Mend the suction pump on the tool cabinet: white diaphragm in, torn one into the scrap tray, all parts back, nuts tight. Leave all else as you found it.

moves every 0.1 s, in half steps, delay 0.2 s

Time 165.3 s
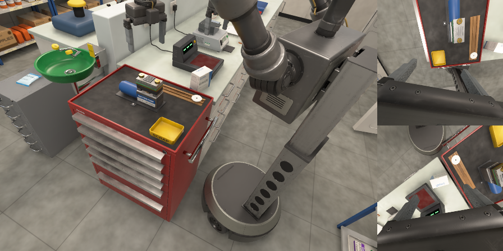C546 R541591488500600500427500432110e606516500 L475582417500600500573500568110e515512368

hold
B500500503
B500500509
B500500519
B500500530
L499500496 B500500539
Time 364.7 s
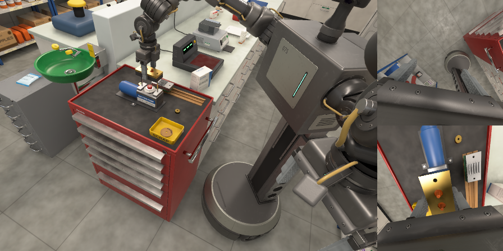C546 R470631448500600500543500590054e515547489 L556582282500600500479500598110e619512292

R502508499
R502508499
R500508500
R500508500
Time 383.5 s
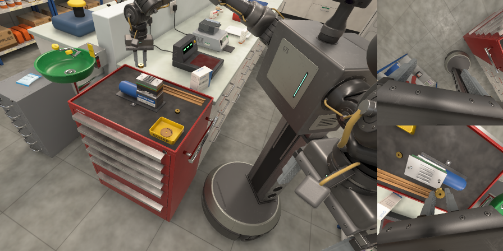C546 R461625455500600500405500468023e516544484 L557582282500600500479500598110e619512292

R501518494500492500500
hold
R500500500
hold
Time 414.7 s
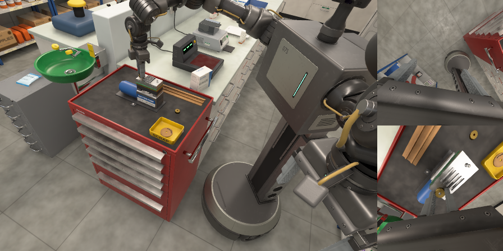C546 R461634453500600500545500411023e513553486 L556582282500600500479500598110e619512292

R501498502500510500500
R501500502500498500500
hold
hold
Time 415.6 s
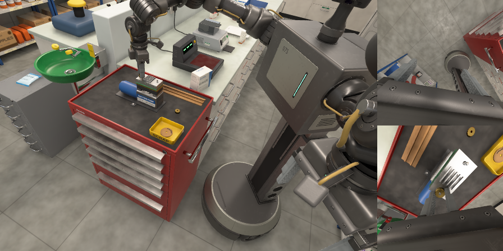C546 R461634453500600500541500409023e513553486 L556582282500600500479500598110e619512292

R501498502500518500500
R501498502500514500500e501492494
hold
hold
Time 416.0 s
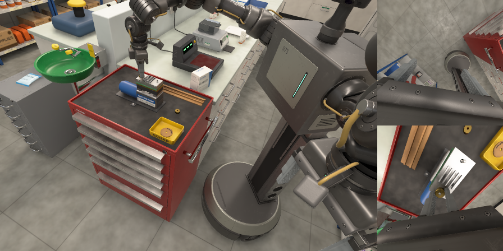C546 R461634453500600500533500405023e513554486 L556582282500600500479500598110e619512292

hold
R501498502500512500500
R501498502500522500500
R501498502500524500500
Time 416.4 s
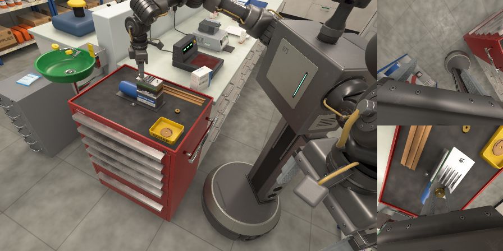C546 R461634453500600500529500404023e513553486 L556582282500600500479500598110e619512292

R501498502500520500500
R501498502500512500500
hold
hold
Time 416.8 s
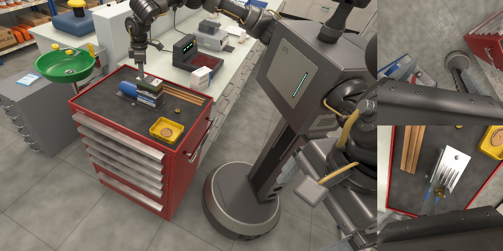C546 R461634453500600500517500401023e513553486 L556582282500600500479500598110e619512292

R501498502500502500511
hold
R501498502
hold
R502490499
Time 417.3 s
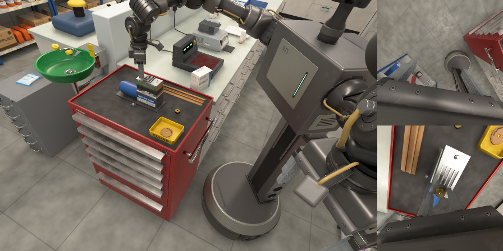C546 R461634453500600500515500401034e513553486 L556582282500600500479500598110e619512292

R503470498500498500500e510472493
R519458492500482500503e517454500
R545462484500456500500
R571474473500432500500
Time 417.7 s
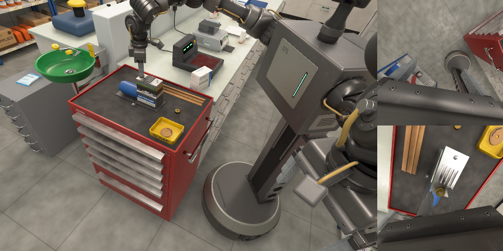C546 R461631453500600500516500401034e513551486 L556582282500600500479500598110e619512292

R586486467500418500500
R596494463500412500500
R599500463500410500500e519466516
R599510460500406500500
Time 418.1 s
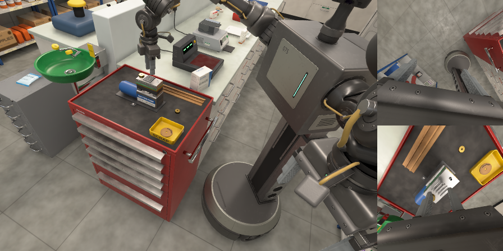C546 R474626448500600500556500417037e518542491 L557582282500600500479500598110e619512292

R597526462502406499500
R584552466501406497500
R565576474501406497500e485524479
R543594482499408498500e478538476
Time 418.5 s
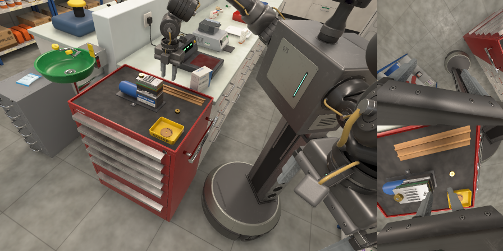C546 R494628440499600500595501469037e520537493 L557582282500600500479500598110e619512292

R525598490499412498500e476548475
R512590496500422500500e476550480
R503572501500436500500e481542484
R500554500500454500500e484538491
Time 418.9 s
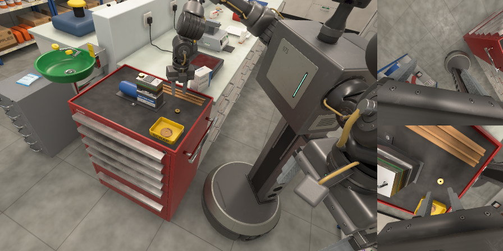C546 R505648436500600500591500541037e515547487 L556582282500600500479500598110e619512292

R500542500498474501500e486540500
R500530500498488501500e487538506
R500514500500496500500e493522505
hold
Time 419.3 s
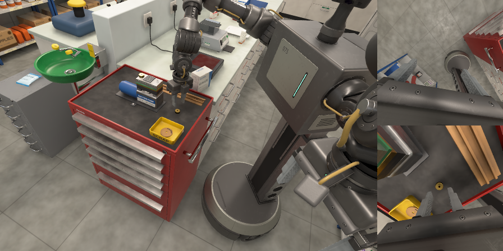C546 R505659436500600500576500565037e512555486 L556582282500600500479500598110e619512292

hold
hold
hold
hold
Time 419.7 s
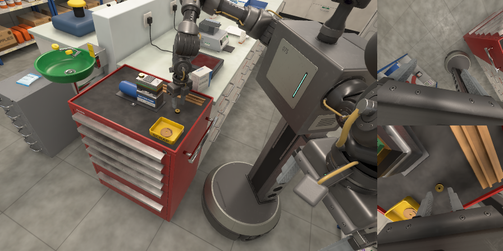C546 R505660436500600500575500566037e512556486 L556582282500600500479500598110e619512292

R499514498
R498528497
R499534498500502500500
R499530498
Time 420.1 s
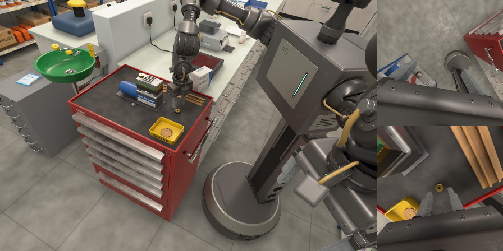C546 R505661435500600500575500566037e512557486 L556582282500600500479500598110e619512292

R501526502
R501522502
R500514500
hold
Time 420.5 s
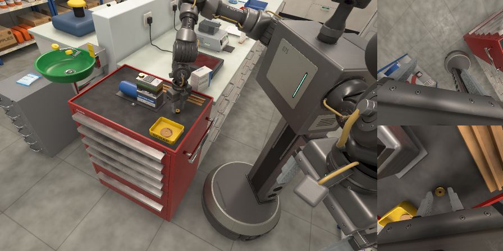C546 R505668435500600500576500565037e510563485 L556582282500600500479500598110e619512292

hold
R500500500500500500463
hold
hold
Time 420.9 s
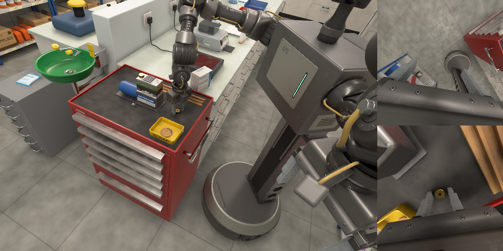C546 R505669435500600500576500565037e510563484 L556582282500600500479500598110e619512292

hold
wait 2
R500490500
R501478502
R501468502
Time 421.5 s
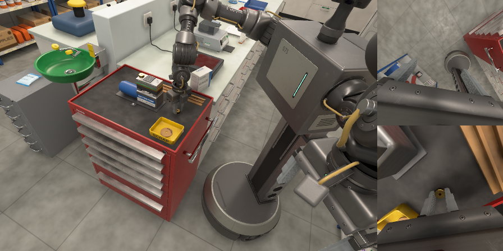C546 R505669435500600500576500565023e510563484 L556582282500600500479500598110e619512292

R500462500
R500454500e510462508
R500446500500494500500e513456508
R500446500500466500500e515454507
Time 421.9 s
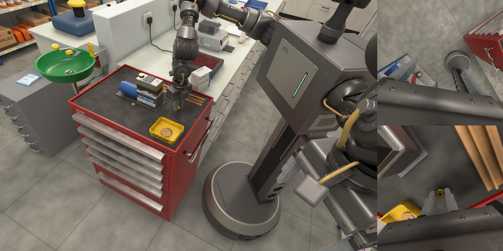C546 R505664435500600500576500565023e511559486 L556582282500600500479500598110e619512292

R498448501500434500500e516454506
R495452503500412500500e518454502
R492452503500402500500e519454504
R488454504500402500500e518462505
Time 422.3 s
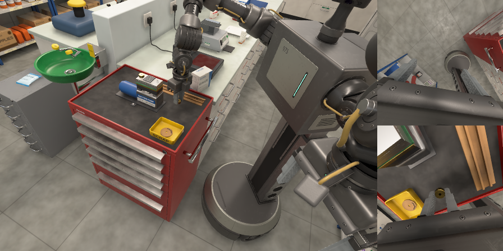C546 R504651435500600500551500586023e515547487 L556582282500600500479500598110e619512292

R483454507500400500500e511478512
R479458508500400500500e511480512
R475462510500398500500e513474505
R471464511500398500500e510482508
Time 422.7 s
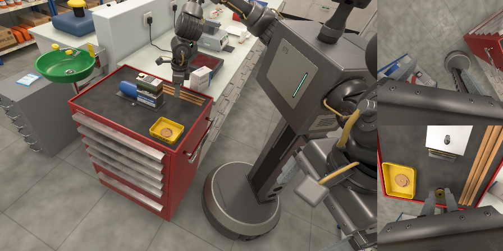C546 R502642436500600500483500599023e518541489 L556582282500600500479500598110e619512292

R469466512500400500500e507488507
R466466511500398500500e508486504
R465468512501398502500e505490504
R465470512501400502500e504492502
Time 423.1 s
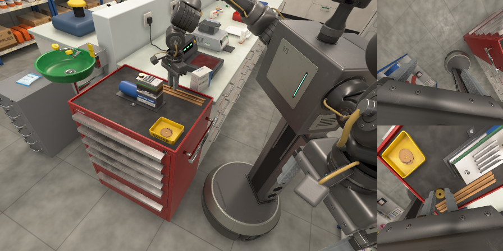C546 R496635438500600500428500570023e519539490 L556582282500600500479500598110e619512292

R463470513500398500500e504494502
R465472512500400500500e504492499
R463474513500398500500e502498499
R463484513500402500500e497504495
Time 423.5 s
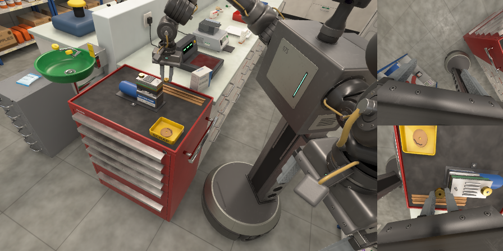C546 R488628441500600500400500496023e521536490 L556582282500600500479500598110e619512292

R465498512500412500500e494512495
R474514508501434502500e492514496
R488524504501456502500e493512497
R496518501500478500500
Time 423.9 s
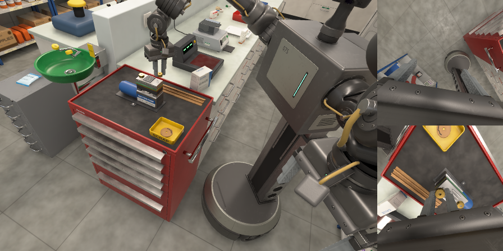C546 R481626444500600500423500436023e520538489 L556582282500600500479500598110e619512292

hold
hold
hold
R501502502
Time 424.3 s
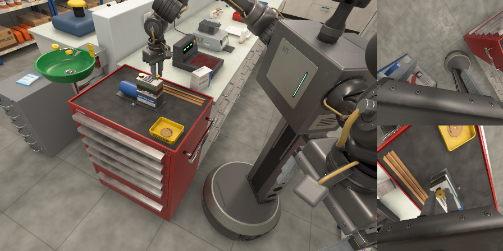C546 R479629444500600500433500425023e519539489 L556582282500600500479500598110e619512292

R502506499
R502508499
R502508499
R500510500
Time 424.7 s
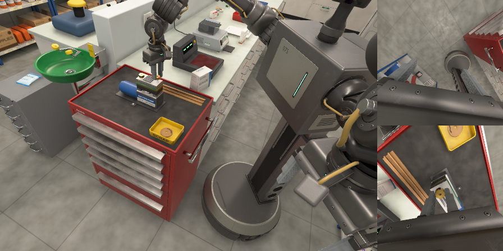C546 R480630444500600500433500426023e519540489 L556582282500600500479500598110e619512292

R500510500
R500510500
R500510500
R500510500
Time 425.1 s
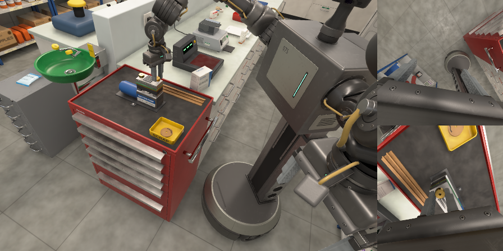C546 R480632444500600500433500426023e518541489 L556582282500600500479500598110e619512292

R500508500
R500506500
hold
hold
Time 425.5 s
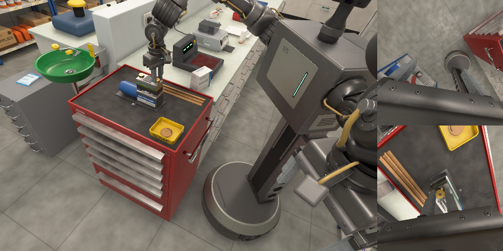C546 R480634444500600500433500426023e517542489 L556582282500600500479500598110e619512292

hold
hold
R502502499
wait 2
R502502499500548500500
R502502499500596500500
R502502499500620500500
R502500499500624500500
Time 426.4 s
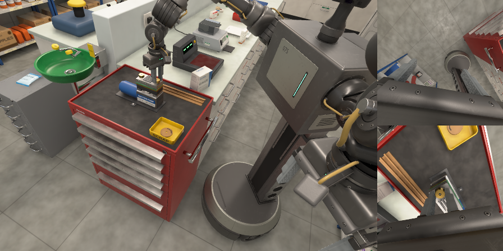C546 R480634444500600500419500441023e517544490 L556582282500600500479500598110e619512292

R502500499500624500500
R502500499498624501500e496510505
R500500500498622501500e499502503
R500500500500624500500e502498499
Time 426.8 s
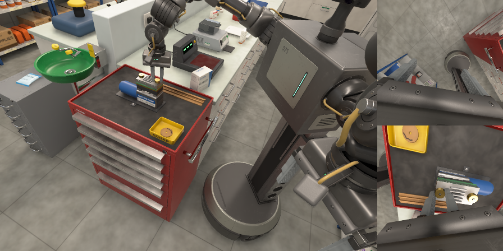C546 R480634444500600500401500514023e515548491 L556582282500600500479500598110e619512292

R500500500500622500500e500500500
R500500500500622500500e500498500
R500500500500622500500e500500500
R500500500500620500500e498504501
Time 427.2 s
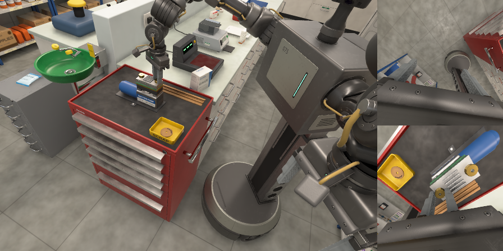C546 R480634444500600500458500591023e515548492 L556582282500600500479500598110e619512292

R498500501500622500500e500502500
R498500501500622500500e501500502
R498500501500622500500e501498502
R499500503500622500500e499500503
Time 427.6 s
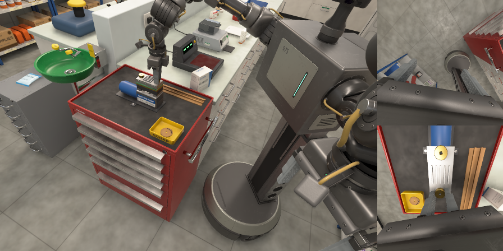C546 R480634444500600500531500595023e515548492 L556582282500600500479500598110e619512292

R499500503500624500500e501496502
R501500502500624500500e501500502
R501500502500624500500e501498502
R501500502500620500500e501500502
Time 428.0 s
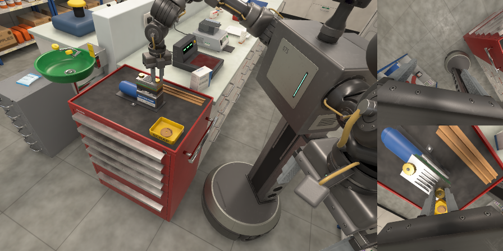C546 R480634443500600500597500526023e515548492 L556582282500600500479500598110e619512292

R501500502500622500500e501498502
R501500502500622500500
R501500502500624500500e501500502
R501500502499616498510
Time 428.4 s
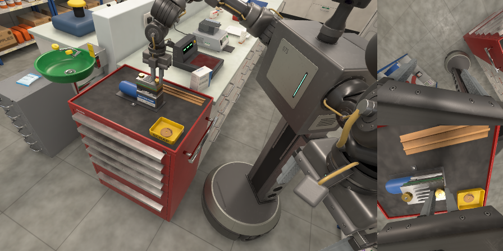C546 R480634444500600500582500443023e515548492 L556582282500600500479500598110e619512292

R503500501499576498500e501498502
R503500501500530500500
hold
R501500502500492500500
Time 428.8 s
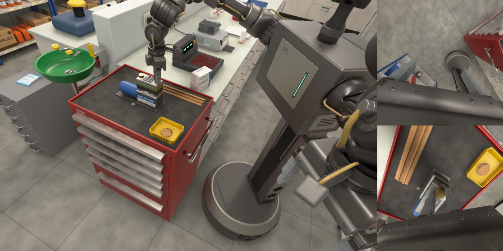C546 R480634444500600500530500405030e515548492 L556582282500600500479500598110e619512292

R500500500499452498500
R500500500500406500500
R499500498500382500500
R499500498500378500500e509476489
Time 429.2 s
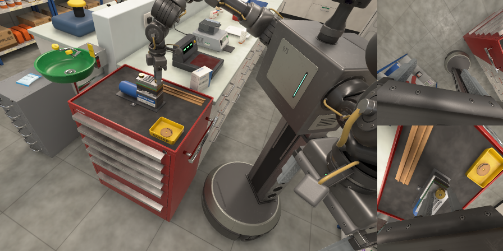C546 R480634444500600500550500413033e516547492 L556582282500600500479500598110e619512292

R496500498500380500500
R498500501500378500500e504490495
R500500500500378500500e499502503
R501500502500378500500
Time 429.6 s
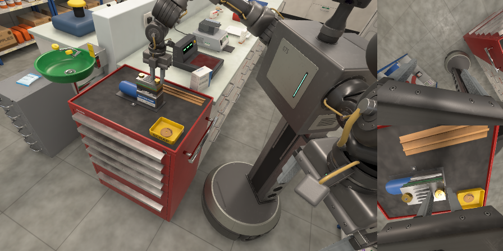C546 R480634444500600500598500482033e517543490 L556582282500600500479500598110e619512292

R501500502501380502500e500500500
R500500500501376502500
R499500498500378500500e498506504
R500498500500378500500
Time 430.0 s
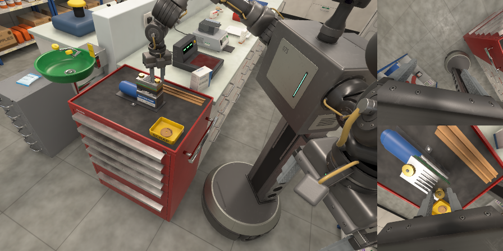C546 R480634444500600500584500555033e517543490 L556582282500600500479500598110e619512292

R501500502500380500500e499502503
R501500502500378500500
R500500500500378500500e498504501
R500498500500378500500
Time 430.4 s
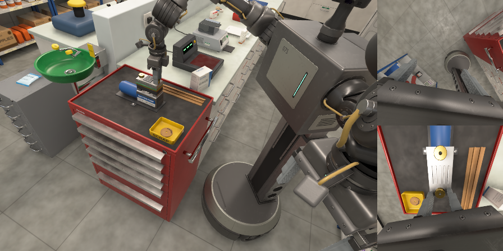C546 R480634444500600500501500600033e517543490 L556582282500600500479500598110e619512292

R493500497498380501500e498504501
R494502499500380500500
R498500501500378500500e499502503
R500500500500378500500
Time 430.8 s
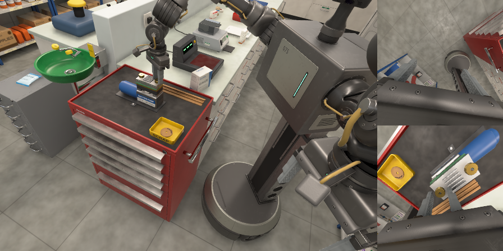C546 R480634444500600500424500565033e517543489 L556582282500600500479500598110e619512292

R503500501500376500500e498504504
R502500499500378500500
R500500500500378500500e498506504
R500500500500386500466
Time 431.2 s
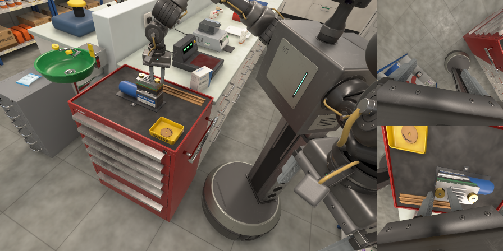C546 R480634444500600500400500494033e517543489 L556582282500600500479500598110e619512292

R500500500500428500500
R500500500500470500500
hold
R500500500500508500500
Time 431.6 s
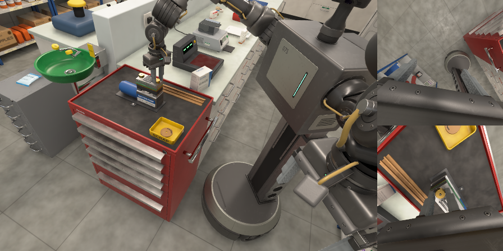C546 R480634444500600500430500428024e517543489 L556582282500600500479500598110e619512292

R500500500500548500500
R500500500500592500500
R500500500500616500500
R501500502498624501500
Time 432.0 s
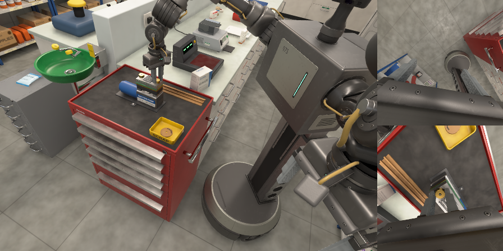C546 R480634444500600500418500443024e516544490 L556582282500600500479500598110e619512292

R501500502498624501500
R501500502500622500500e499504503
R501500502500622500500
R500500500500624500500e502496499
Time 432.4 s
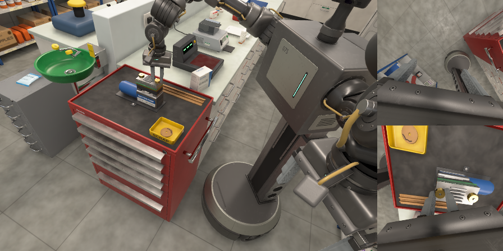C546 R480634444499600500403500526024e515548492 L556582282500600500479500598110e619512292

R500500500499622498500e500498500
R501500502499622498500e502492496
R501500502500622500500
R501500502500622500500e501498502
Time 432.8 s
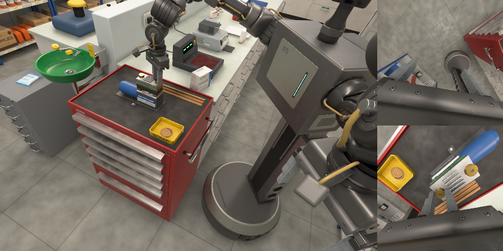C546 R480634444500600500458500591024e515548491 L556582282500600500479500598110e619512292

R501498502499622498500
R500498500500624500500e501498497
R500498500500624500500e501500502
R500498500500624500500e503496501
